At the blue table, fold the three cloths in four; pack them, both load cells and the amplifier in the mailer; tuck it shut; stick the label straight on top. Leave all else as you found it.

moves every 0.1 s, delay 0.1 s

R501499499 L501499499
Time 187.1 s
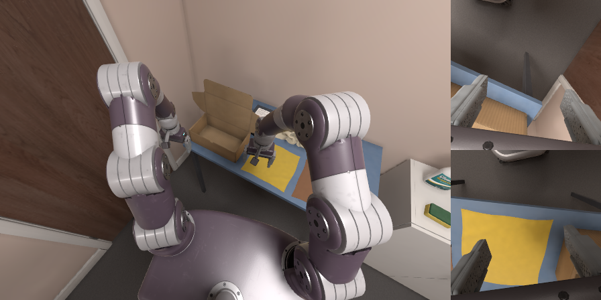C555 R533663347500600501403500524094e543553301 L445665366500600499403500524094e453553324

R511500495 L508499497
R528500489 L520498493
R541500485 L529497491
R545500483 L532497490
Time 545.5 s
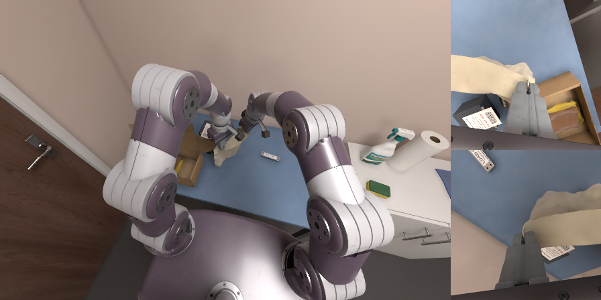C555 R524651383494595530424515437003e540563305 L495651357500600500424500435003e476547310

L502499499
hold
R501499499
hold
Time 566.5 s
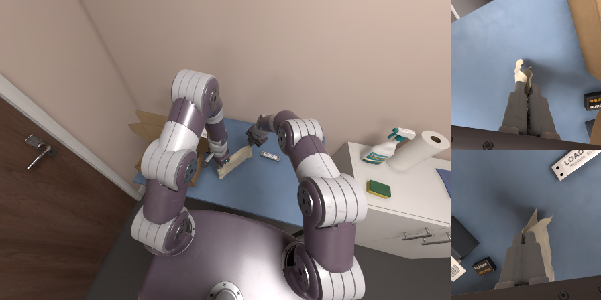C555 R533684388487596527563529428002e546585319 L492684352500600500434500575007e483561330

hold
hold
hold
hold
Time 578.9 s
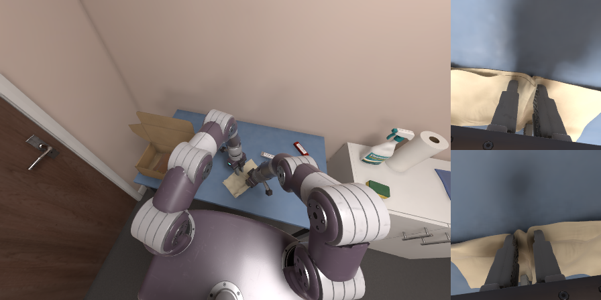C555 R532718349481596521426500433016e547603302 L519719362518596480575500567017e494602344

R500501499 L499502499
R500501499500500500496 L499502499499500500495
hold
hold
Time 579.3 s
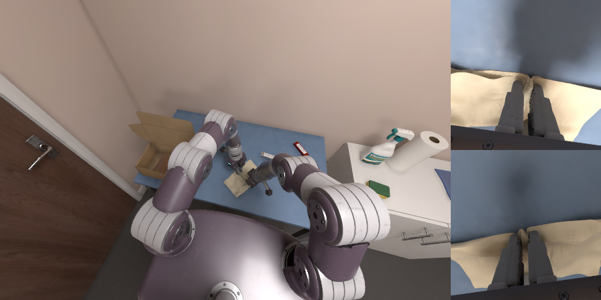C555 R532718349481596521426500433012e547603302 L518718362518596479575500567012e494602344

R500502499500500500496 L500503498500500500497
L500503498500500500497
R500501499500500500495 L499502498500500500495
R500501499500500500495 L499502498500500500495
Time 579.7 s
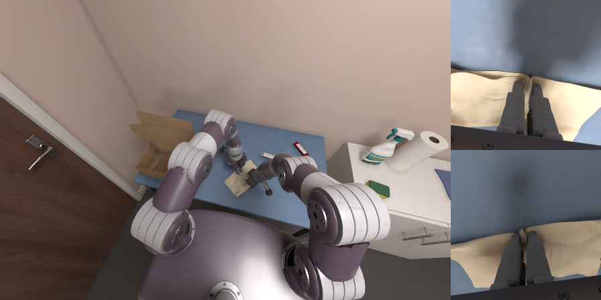C555 R532718349481596521426500433003e547603302 L519719362518596480575500567011e494602344

R500502498 L500503499
hold
hold
hold
hold
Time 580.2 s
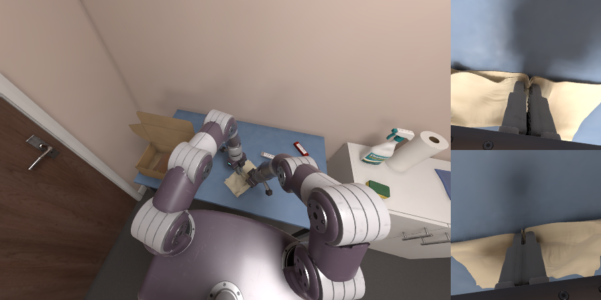C555 R532718349481596521426500433003e547603302 L519719362518596480575500566008e494602344

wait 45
L499502499
R500501499
hold
hold
R500492498 L500493498
R500483498 L500484498
R499478499 L500478499
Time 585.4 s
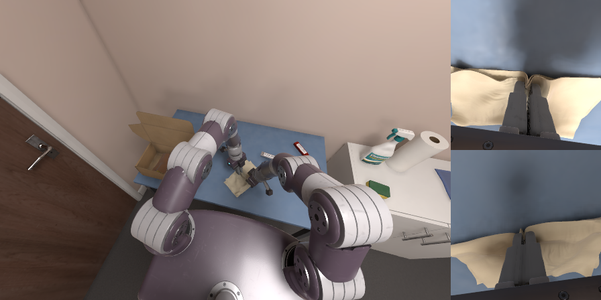C555 R532716348481596521426500433003e547602301 L519717361518596479575500566007e494601343

R499477498 L499477499
R500477499 L499477499
R500478499 L500477499
R500478499 L500478499500499500500
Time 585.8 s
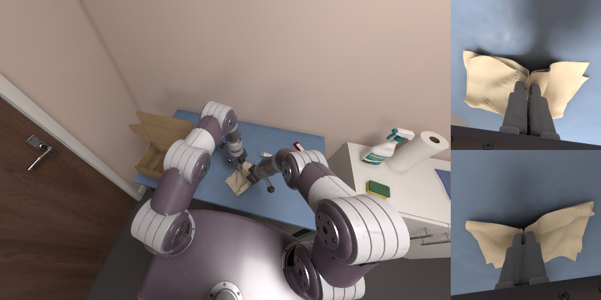C555 R532707348481596521426500433003e547593300 L518708361518596480575500567007e493593342

R500478500500499500500 L500478499
R501478500500498500500 L499478499499498500500
R501478500500496500500 L499477498499496500500
R501477501500495500500 L499477498500495500500
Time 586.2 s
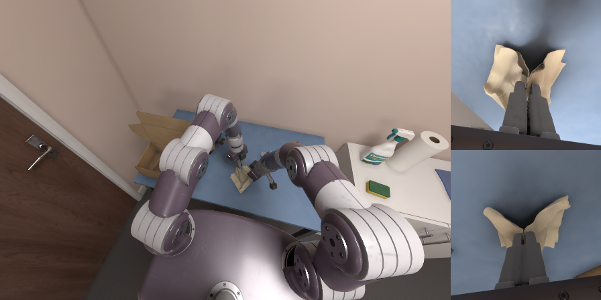C555 R532698348481596521427500432003e547585298 L518698361519596480573500568007e492585340

R501478500499495499500 L499478498500495500500
R501478500499496500500 L499478498500496500500
R500480500500496500500 L499479498500496500500
R500487500 L499486498
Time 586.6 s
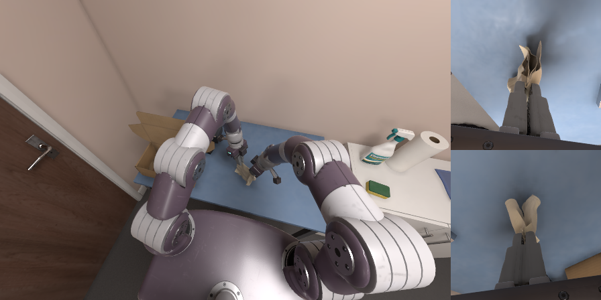C555 R532688349480596519432500427003e548578296 L518689361520596481568500573007e490577337

R500495499
hold
hold
hold
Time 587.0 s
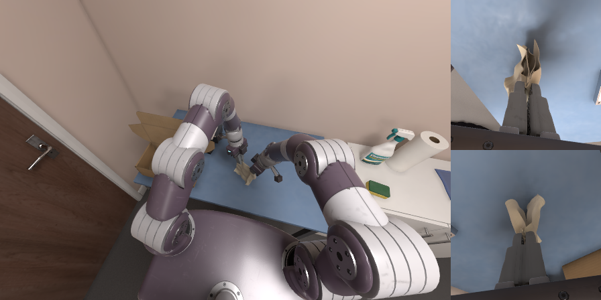C555 R532686349480596519433500426003e548576295 L518687361520596482567500574007e490574336

hold
hold
hold
hold
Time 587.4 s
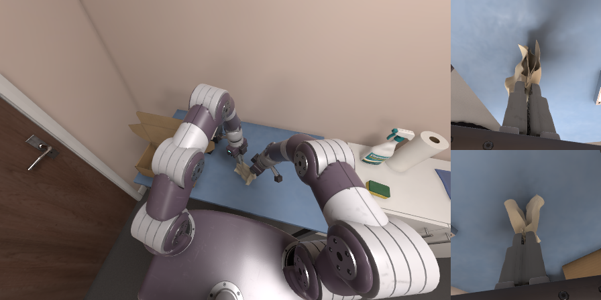C555 R532686349480596519433500426003e548576295 L518687361520596482567500574007e490574336

hold
hold
hold
hold
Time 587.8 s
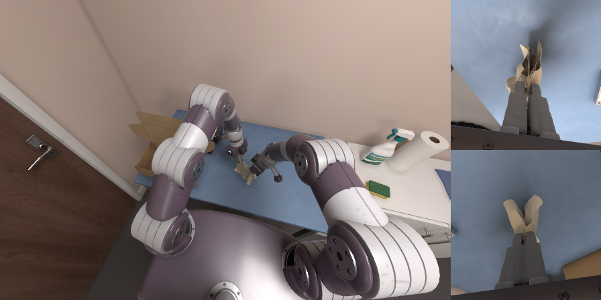C555 R532686349480596519433500426003e548576295 L518687361520596482567500574007e490574336

hold
hold
hold
hold
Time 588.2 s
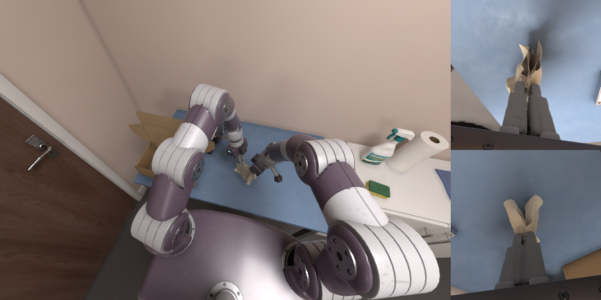C555 R532686349480596519433500426003e548576295 L518687361520596482567500574007e490574336

hold
hold
hold
R502488498500494500500 L500489496500494500500
R504477498500489500500 L500478492500489500500
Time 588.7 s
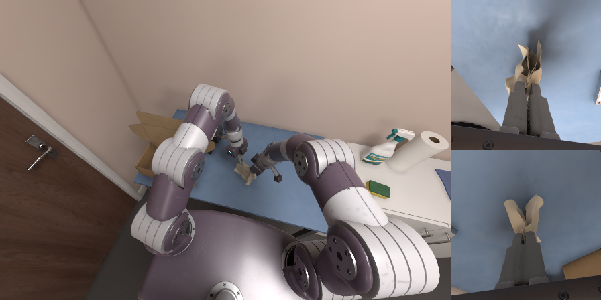C555 R532686349480596519433500426003e548576295 L518687361520596482567500574007e490574336

R505471497500486500500 L500471489500487500500
R505472496500486500500 L500472488500487500500
R505474496501486500500 L501474489500486500500
R505475496502487499500 L501475488501487499500
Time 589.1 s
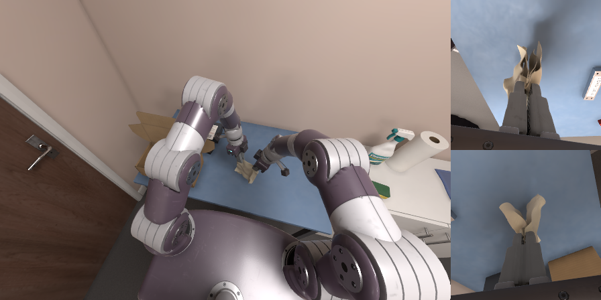C555 R534676348477596515447500415003e550570292 L518677357523596486553500585007e488564330

R505477494502487499500 L502476486502487499500
R504477492502487499500 L502477484503487499500
R504477492503487499500 L502477483503487499500
R504479492503488498500e502484491 L501479484503488498500e497488485
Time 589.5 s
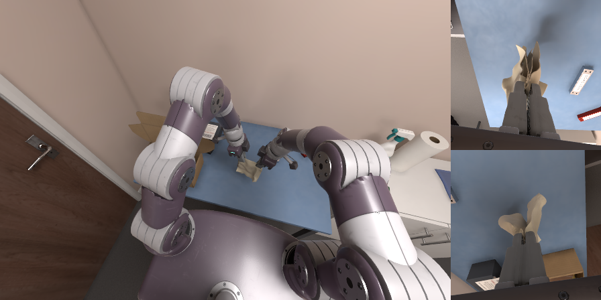C555 R536668346475596514462503408003e552565286 L519668353526596492538497592007e485554320

R503487495502492499500e501488497 L501486490502492499500e496488484
Le497497493
R500500500
hold
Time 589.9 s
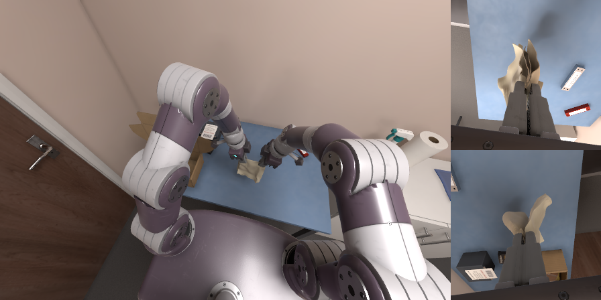C555 R538661344475596514475507403003e553561284 L519662348528596500524493597007e484549314

hold
hold
R499499498 L500499498
R499499498 L500499498
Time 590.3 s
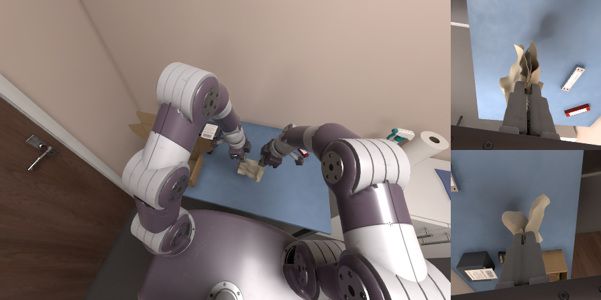C555 R538661344475596513475507403003e552561284 L519662348528596500525493597007e484549314

hold
L500499499
hold
hold
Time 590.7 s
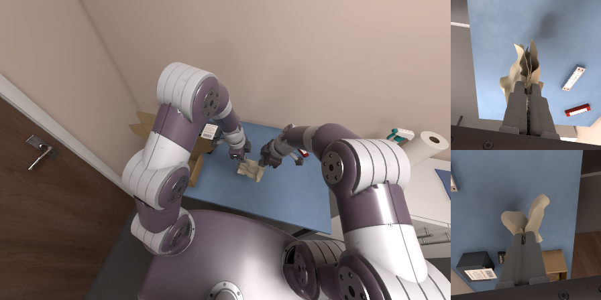C555 R538661344475596513475507403003e552561284 L519662348528596500525493597007e484549314

B500501500
B499507500
B498515500
B498525500
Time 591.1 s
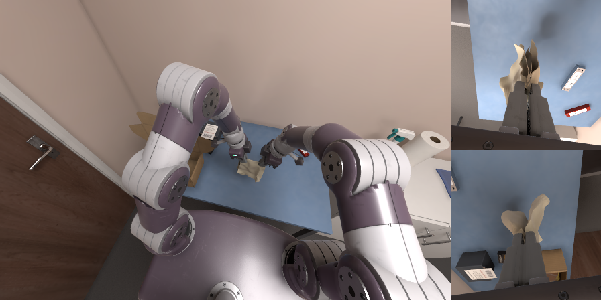C555 R537661344474596513475507403003e552561284 L519662348528596500525493597007e483549314

R495499499 B497534499
B496543499
B495550499
B494556500
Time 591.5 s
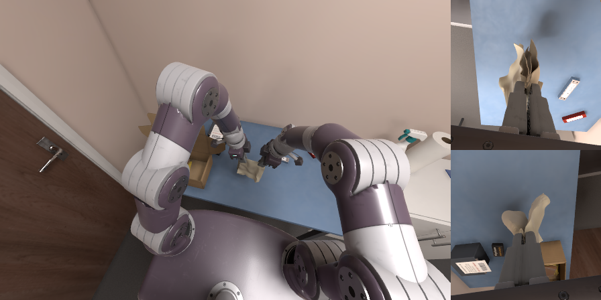C555 R537661344475596513475507403003e554561283 L519662348528596500525493597007e485549313

B493562500
B493567499
B493570499
B493571499
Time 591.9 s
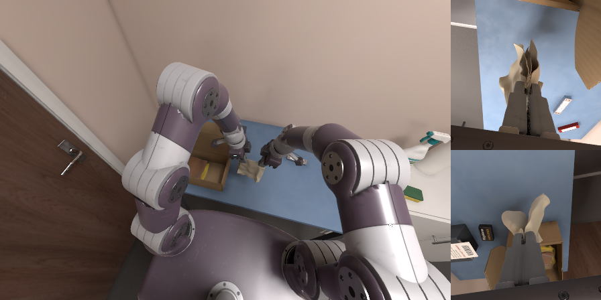C555 R537661344475596513475507403003e555561283 L519661348528596500525493597007e487549313

B492572499
B492572499
B493571500
B493568500
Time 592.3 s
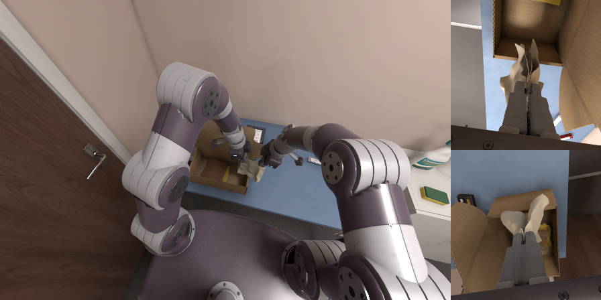C555 R538661344475596513475507403003e552561283 L519662348528596500525493597007e484549313

B494564499
B494558499
B495551499
B495544500
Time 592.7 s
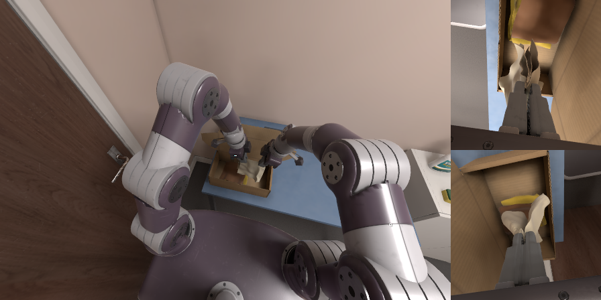C555 R538661344475596513475507403003e553561283 L520662348528596500525493597007e485549314

B496537500
B497528500
B498519500
B499509500
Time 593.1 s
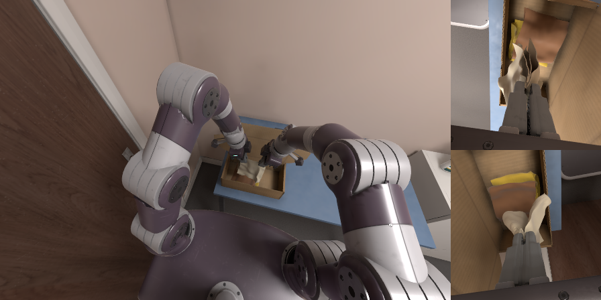C555 R538661344475596513475507403003e555561283 L520662348528596500525493597007e486549313

hold
hold
B500500500
hold
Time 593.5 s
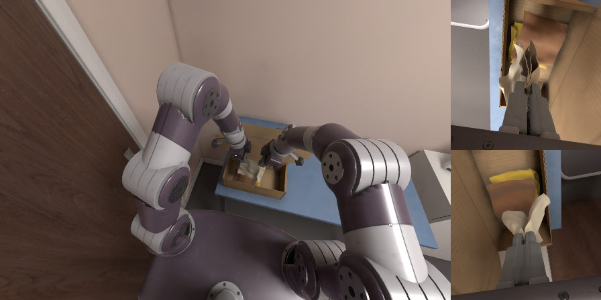C555 R538661344475596513475507403003e552561284 L519662348528596500525493597007e483549314

R498500501 L498500501
R500505510505500499500e500500508 L500505510505500499500
R503511521510500497500 L503510521510500497500
R505514527513500497500 L505514527512499497500
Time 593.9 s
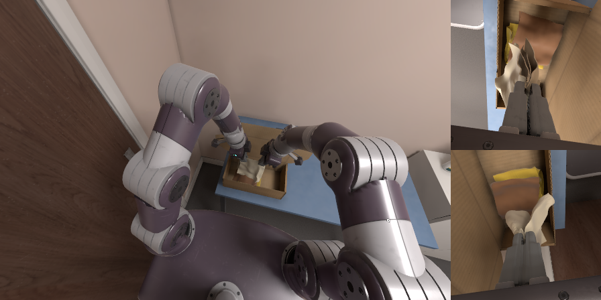C555 R538662347476595517475511404003e553561285 L520663351529596504525489596007e484550315

R505514528513499497500 L505514529513499497500
R505516526513499497500 L504515527513499497500
R504518524513500497500 L503517524513500497500
R504521520512500497500 L503521520512500497500
